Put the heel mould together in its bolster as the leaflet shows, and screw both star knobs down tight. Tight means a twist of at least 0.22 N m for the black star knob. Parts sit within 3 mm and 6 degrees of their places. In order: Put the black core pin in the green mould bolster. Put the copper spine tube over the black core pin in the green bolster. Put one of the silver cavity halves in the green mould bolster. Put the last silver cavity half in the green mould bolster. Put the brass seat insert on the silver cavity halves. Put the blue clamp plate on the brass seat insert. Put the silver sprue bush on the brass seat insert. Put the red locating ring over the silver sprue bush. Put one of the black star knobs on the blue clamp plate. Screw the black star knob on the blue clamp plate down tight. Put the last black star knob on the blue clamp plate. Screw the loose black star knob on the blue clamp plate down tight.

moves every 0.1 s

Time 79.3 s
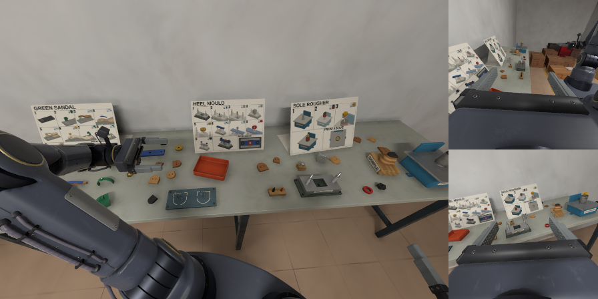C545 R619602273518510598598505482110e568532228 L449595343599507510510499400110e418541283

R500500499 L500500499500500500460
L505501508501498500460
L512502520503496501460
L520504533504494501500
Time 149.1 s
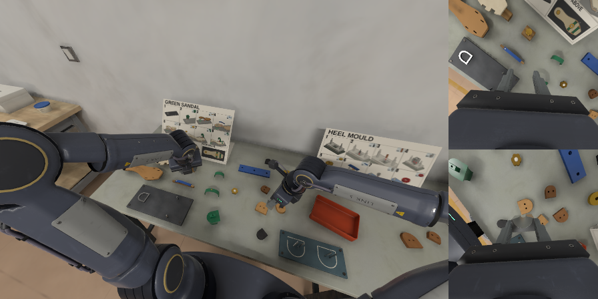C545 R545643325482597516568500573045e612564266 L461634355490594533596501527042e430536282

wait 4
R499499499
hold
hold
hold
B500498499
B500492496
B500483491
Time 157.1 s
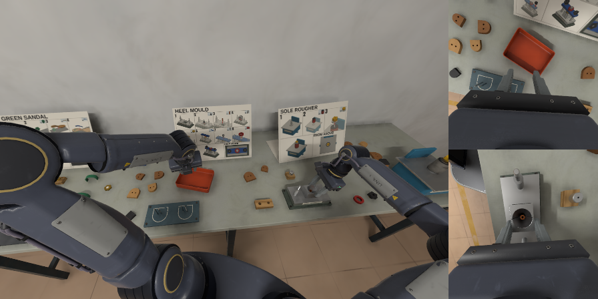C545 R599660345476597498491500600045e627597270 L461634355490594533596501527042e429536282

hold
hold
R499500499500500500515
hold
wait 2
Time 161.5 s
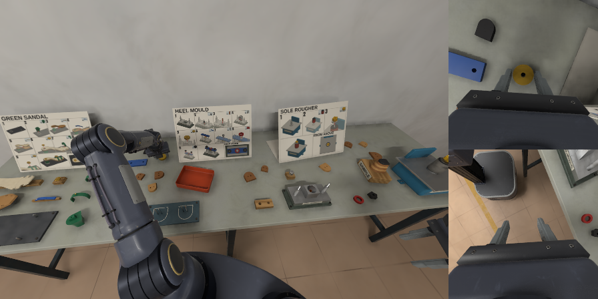C545 R632634280467594509528500596060e621578202 L408673411487593536594500534043e417571327

L500500499500500500460
L499500499500500500490
L499500499500500500490
L499500499500500500490
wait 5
L500485499
L503472498
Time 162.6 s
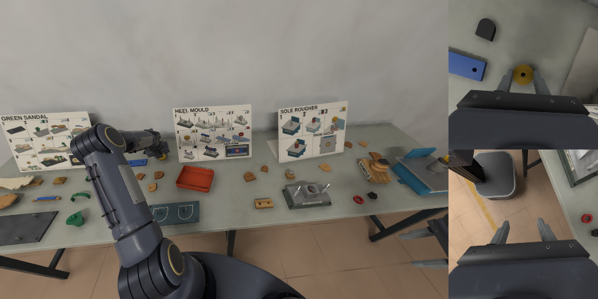C545 R632634280467594509528500596060e621578202 L408671410487593535594500534043e417570326

L517467495500502500500
L532471489500505500500
L544477485500507500500
L550483483500508500500
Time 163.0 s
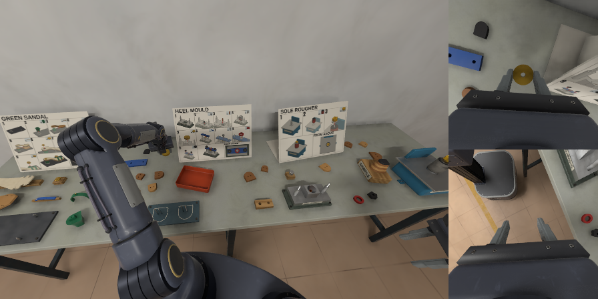C545 R632634280467594509528500596060e621578202 L420660406489593536596500528043e421560321

L553486482500509500500
L554486481500509500500
L553485482500508500500
L553486482500508500500
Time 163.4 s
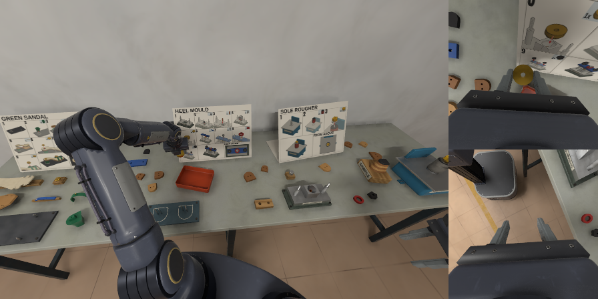C545 R632634280467594509528500596060e621578202 L443654399494593537599500516043e428553317

L553486482500509499500
L553486481500509499500
L551486482500508500500e518491494
L554486482500508500500e519492496
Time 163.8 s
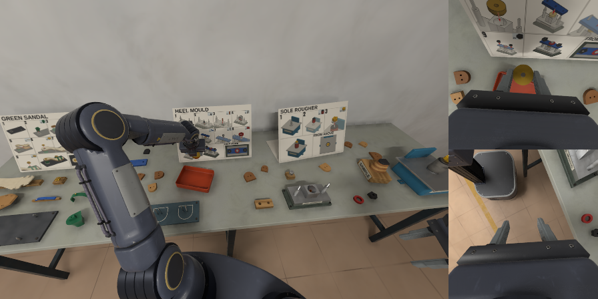C545 R632634280467594509528500596060e621578202 L466648391499592538600500503043e435548314

L553486481500508500500e516494498
R499499499 L553486481500509500500e516495499
L552486481500509500500
L552486482500509499500
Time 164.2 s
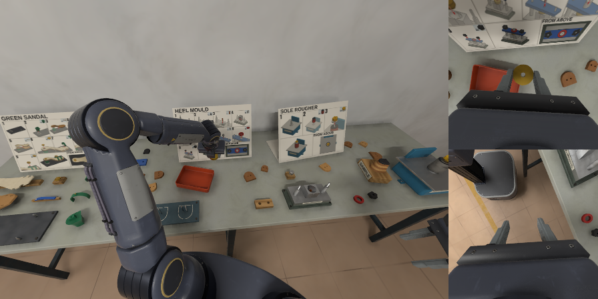C545 R632634280467594509528500596060e620578202 L489642383503592538600501490043e442545313

L552486482500508499500
L552486482500508500500
L553486481500509500500
L552486481500509500500
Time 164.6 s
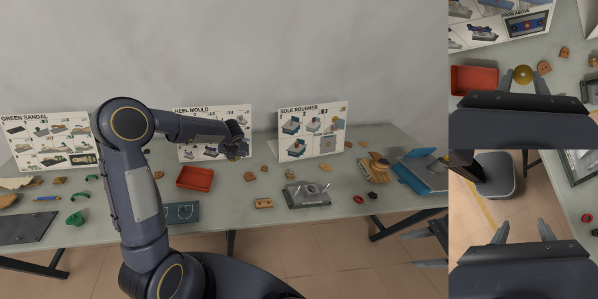C545 R632634280467594509528500596060e620578202 L511637375508593537598501478043e450545314

L552486481500508499500
L553487482500508499500
L552489482500509500500
L552492481500509500500
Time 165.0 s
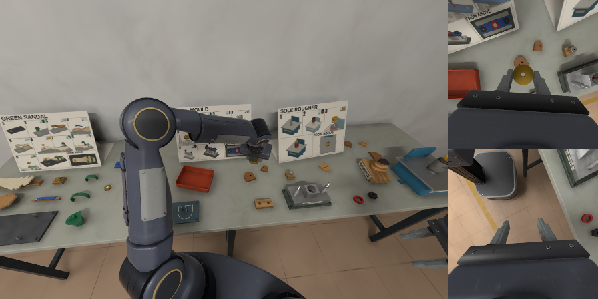C545 R632634280467594509528500596060e620578202 L534632367512593536594501466043e461547317

L552496481500509499500
L552499482500508499500
L553503481500509500500
L550506482501508500500
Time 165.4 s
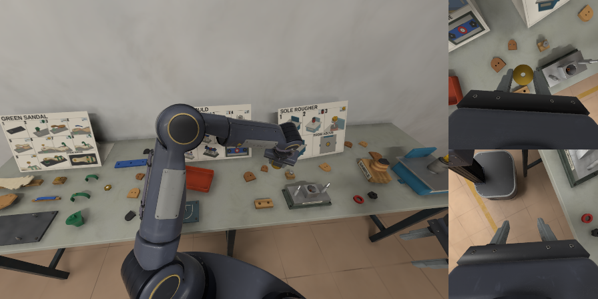C545 R632634280467594509528500596060e620578202 L554631360516593534590500456043e476552319

L550510482501508499500
L550513481500509499500
L550515481500509499500
L551516482500508499500
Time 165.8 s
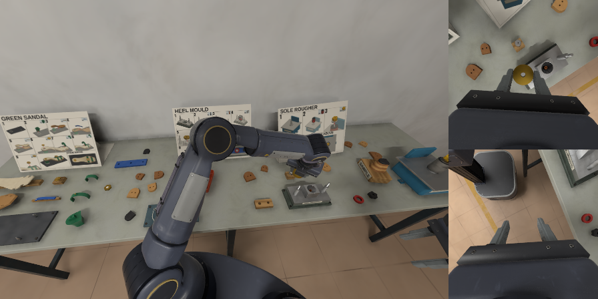C545 R632634280467594509528500596060e620578202 L579637351521593531582500443043e493560320

L546518484500507499500
L539522486500507500500
L521524492e523518495
L507524496
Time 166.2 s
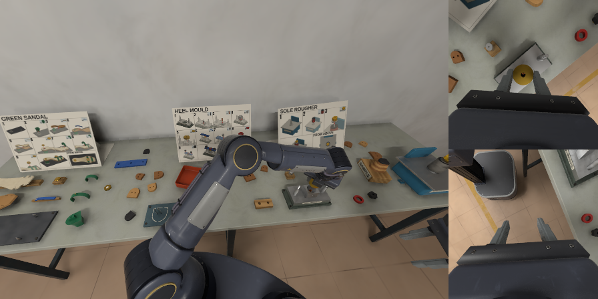C545 R631634280467594509528500596060e620578202 L595647346523593529577501436043e507571318

L499514499
L498505500
hold
hold
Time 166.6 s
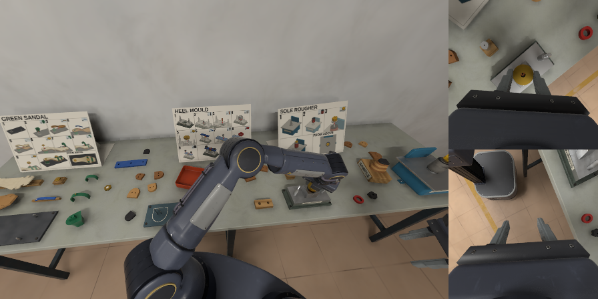C545 R631634280467594509528500596060e620578202 L596652346523593529577500436043e508572318

hold
hold
L498498499
L498497499
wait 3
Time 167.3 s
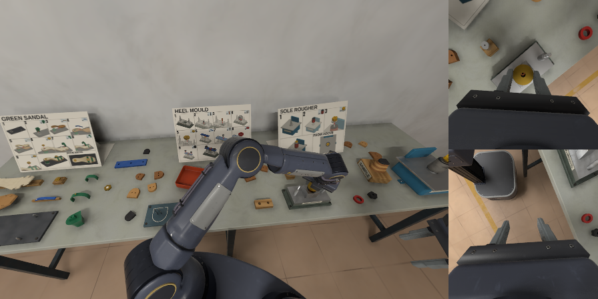C545 R631634280467594509528500596060e620578202 L595651346523593529577500436043e507572318

L498503499500500499500
L498507499
L498508499
L499507499
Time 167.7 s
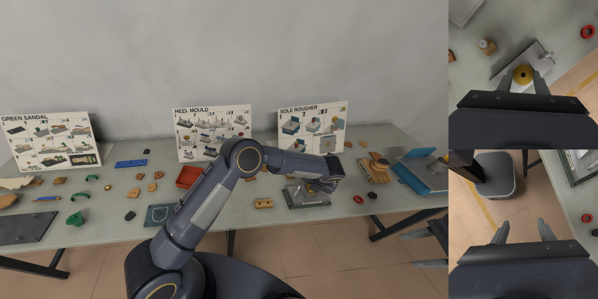C545 R632634280467594509528500596060e620578202 L595654345524593529577500436043e508573318

hold
hold
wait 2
L499500499500500499523
hold
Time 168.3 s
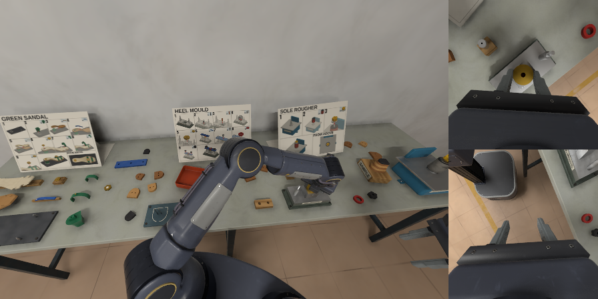C545 R632634280467594509528500596060e620578202 L595655345525592529577499436043e508573319

hold
hold
hold
hold
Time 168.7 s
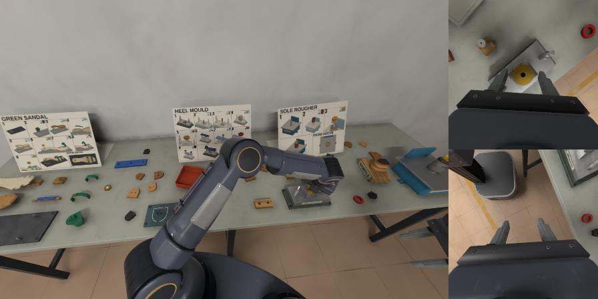C545 R632634280467594509528500596060e620578202 L595655345525592529577499436066e508573319

hold
hold
L497485500
L493471500500499500500
L479463500500493500500
